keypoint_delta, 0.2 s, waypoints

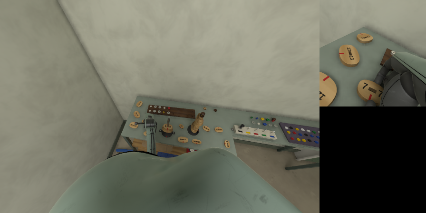R -130 889 472, -24 97 3, 10 0 100, 22, tips 22 28 128, 22 85 130, 8 53 77, -14 51 68. Base. Head -40 54. Camera 886, 0 80 59, 100 0 0

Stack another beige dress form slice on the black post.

R500500499501500514499500486t500504499i501495499m500501499r500501499 B500500500
